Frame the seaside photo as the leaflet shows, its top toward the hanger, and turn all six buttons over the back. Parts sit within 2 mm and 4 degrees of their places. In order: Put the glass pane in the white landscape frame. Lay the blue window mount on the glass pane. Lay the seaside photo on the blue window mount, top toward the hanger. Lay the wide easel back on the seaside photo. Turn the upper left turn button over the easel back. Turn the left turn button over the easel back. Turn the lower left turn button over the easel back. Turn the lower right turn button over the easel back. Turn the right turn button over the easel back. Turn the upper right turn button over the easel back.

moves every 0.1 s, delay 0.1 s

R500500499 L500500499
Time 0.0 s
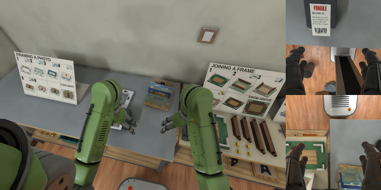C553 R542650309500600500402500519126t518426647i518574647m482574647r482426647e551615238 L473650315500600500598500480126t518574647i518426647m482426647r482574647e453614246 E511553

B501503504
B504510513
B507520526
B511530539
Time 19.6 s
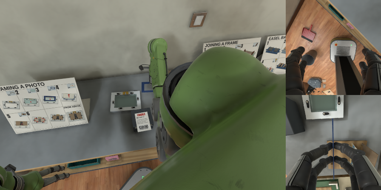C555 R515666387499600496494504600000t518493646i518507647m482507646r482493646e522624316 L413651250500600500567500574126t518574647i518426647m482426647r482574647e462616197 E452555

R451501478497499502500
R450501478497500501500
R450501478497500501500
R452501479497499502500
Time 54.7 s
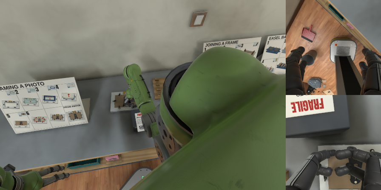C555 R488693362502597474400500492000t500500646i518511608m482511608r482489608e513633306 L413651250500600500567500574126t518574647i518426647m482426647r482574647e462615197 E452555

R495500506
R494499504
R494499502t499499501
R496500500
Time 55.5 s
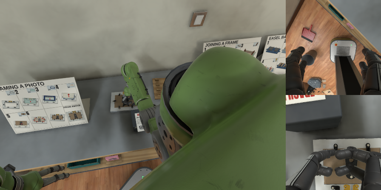C555 R485693365502597474400500492000t500500647i518511608m482511608r482489608e511632309 L413651250500600500567500574126t518574647i518426647m482426647r482574647e462615197 E452555

R507492507503500500500
R514493517508500501500
R522497525513500501500
R524499526515500501500
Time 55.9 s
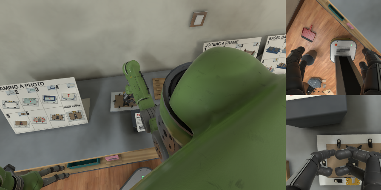C555 R488691370501598480400500492000t500500647i518511608m482511608r482489608e513632309 L413651250500600500567500574126t518574647i518426647m482426647r482574647e462615197 E452555

R520500523514500501500
R511503516510500501500
R501504510
R494503504
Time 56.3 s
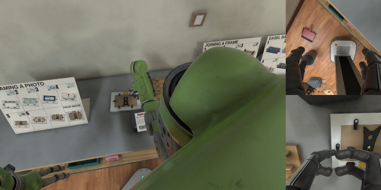C555 R496691380500600497400500492000t500499647i518511608m482511608r482489608e516635307 L413650250500600500567500574126t518574647i518426647m482426647r482574647e462615197 E452555

R490501499
R490500497
R492499496t500501499
R494499495
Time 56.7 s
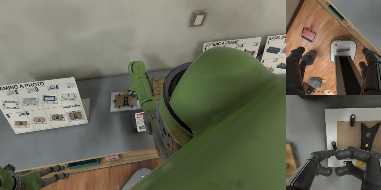C555 R493693381500600500400500492000t500499647i518511608m482511608r482489608e515635308 L413651250500600500567500574126t518574647i518426647m482426647r482574647e462615197 E452555

R494500494
R495500493t501501500
R497500493
hold
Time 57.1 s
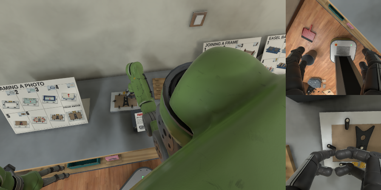C555 R490693379500600500400500492000t500500647i518511608m482511608r482489608e514635306 L413650250500600500567500574126t518574647i518426647m482426647r482574647e462615197 E452555

hold
R500499498
hold
hold
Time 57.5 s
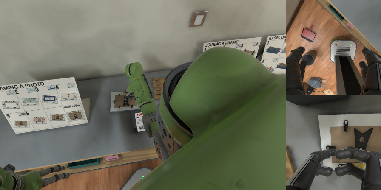C555 R490693379500600500400500492000t500500647i518511608m482511608r482489608e514636306 L413650250500600500567500574126t518574647i518426647m482426647r482574647e462615197 E452555

hold
R498496503
R495492508
R489494519
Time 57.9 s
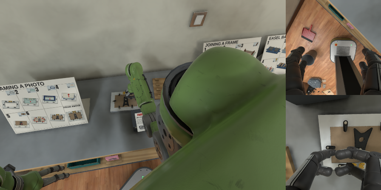C555 R489693379500600500400500492000t501500647i518511608m482511608r482489608e514635306 L413650250500600500567500574126t518574647i518426647m482426647r482574647e462615197 E452555

R484497529
R482498531501501500500
R484499527
R488501514
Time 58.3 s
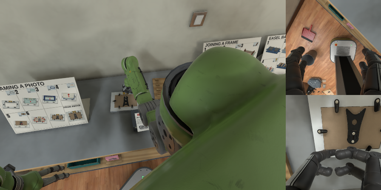C555 R483691390500600499400500493000t501501647i518511608m482511608r482489608e509630318 L413650250500600500567500574126t518574647i518426647m482426647r482574647e462615197 E452555

R492503502
R497503493
R500500489
R501499489
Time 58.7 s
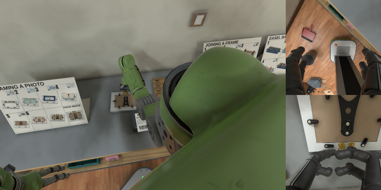C555 R479693393500600500400500493000t501501647i518511608m482511608r482489608e507628320 L413650250500600500567500574126t518574647i518426647m482426647r482574647e462615197 E452555

R502500490t499499500
R504500492
R505501493
R506501494
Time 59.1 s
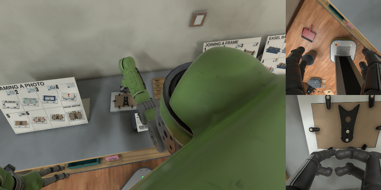C555 R480693389500600500400500493000t500501646i518511608m482511608r482489608e508630317 L413651250500600500567500574126t518574647i518426647m482426647r482574647e462615197 E452555

R506500495
hold
hold
Rt501499501
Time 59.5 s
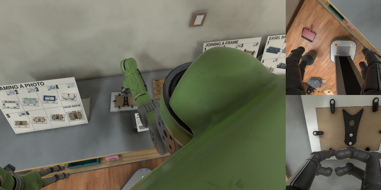C555 R482693388500600500400500493000t500501646i518511608m482511608r482489608e509632315 L413650250500600500567500574126t518574647i518426647m482426647r482574647e462615197 E452555

hold
R499499499t501499501
R494496499
R485492499
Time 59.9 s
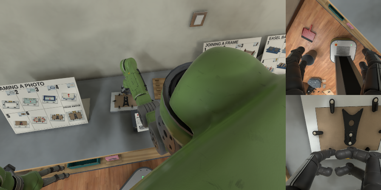C555 R482693388500600500400500493000t501500647i518511608m482511608r482489608e509632315 L413650250500600500567500574126t518574647i518426647m482426647r482574647e462615197 E452555

R470493499t499500500
R457497499
R452499499
R457500499
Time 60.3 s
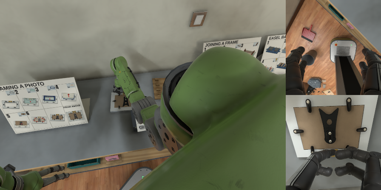C555 R467691388500600500400500493000t500500647i518511608m482511608r482489608e503629318 L413650250500600500567500574126t518574647i518426647m482426647r482574647e462615197 E452555

R474502496
R491505494
R502504494
R506500496
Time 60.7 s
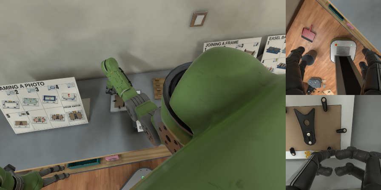C555 R457693386500600500400500493000t500500647i518511608m482511608r482489608e497626320 L413651250500600500567500574126t518574647i518426647m482426647r482574647e463615197 E452555

R505499498
R503500499
Rt500500499
R501499499
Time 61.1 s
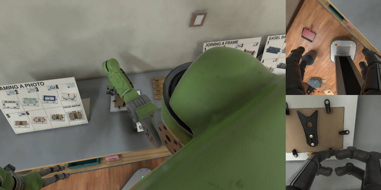C555 R459693386500600500400500493000t500500647i518511608m482511608r482489608e498627319 L413650250500600500567500574126t518574647i518426647m482426647r482574647e462615197 E452555

hold
R501499499
R501498499t500500501
R501491499
R503482498
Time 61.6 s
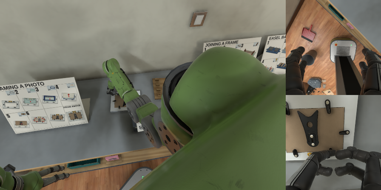C555 R459693386500600500400500493000t500500647i518511608m482511608r482489608e498627319 L413650250500600500567500574126t518574647i518426647m482426647r482574647e462615197 E452555

R515473495
R529468491
R539468487
R545470486
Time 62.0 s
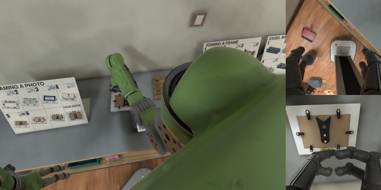C555 R468681383499600501400499493000t500500647i518511608m482511608r482489608e503628316 L413651250500600500567500574126t518574647i518426647m482426647r482574647e463615197 E452555

R545472486
R542475487
R532481490
R520488494
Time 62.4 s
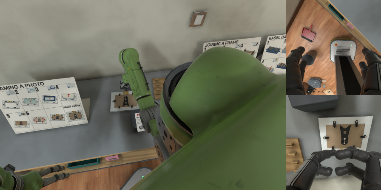C555 R486669378499600502400499493000t500500647i518511608m482511608r482489608e511629308 L413650250500600500567500574126t518574647i518426647m482426647r482574647e462615197 E452555

R510494497
hold
hold
hold
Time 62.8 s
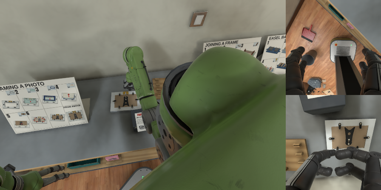C555 R490667377500600500400500493000t500500647i518511608m482511608r482489608e514627307 L413651250500600500567500574126t518574647i518426647m482426647r482574647e462615197 E452555

Re499493500
hold
Rt501496501i500501504m500501504r500499504
Rt505478506i500510521m500510521r500490521
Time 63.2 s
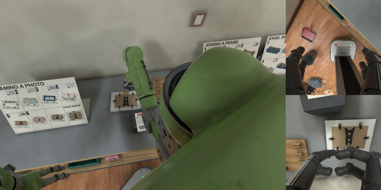C555 R490667377500600500400500493000t500500647i518511608m482511608r482489608e514626307 L413650250500600500567500574126t518574647i518426647m482426647r482574647e462615197 E452555

Rt509455506i500533537m500533537r500466537
Rt513443502i500550534m500550534r500450534
Rt511450495i500552517m500552517r500447517
Rt507467493i500534503
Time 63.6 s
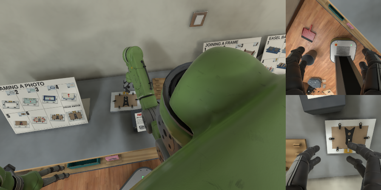C555 R490667377500600500400500493084t511449653i518549647m482549647r482450647e514626307 L413651250500600500567500574126t518574647i518426647m482426647r482574647e462615197 E452555

Rt506484494i500516498m500516498r500484498
hold
hold
Ri500501500
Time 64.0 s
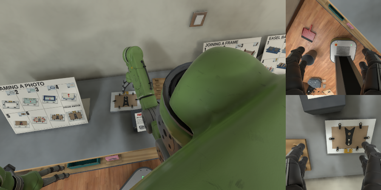C555 R490667377500600500400500493126t518426647i518573647m482573647r482427647e514626307 L413650250500600500567500574126t518574647i518426647m482426647r482574647e462615197 E452555

hold
hold
hold
hold
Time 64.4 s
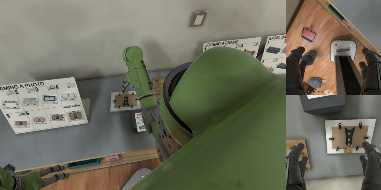C555 R490667377500600500400500493126t518426646i518574646m482574647r482426647e514626307 L413650250500600500567500574126t518574647i518426647m482426647r482574647e462615197 E452555

hold
hold
hold
hold
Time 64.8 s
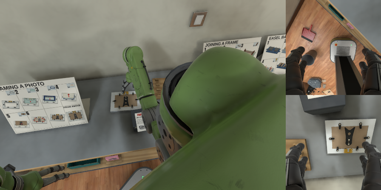C555 R490667377500600500400500493126t518426646i518574647m482574647r482426647e514626307 L413650250500600500567500574126t518574647i518426647m482426647r482574647e462615197 E452555

done
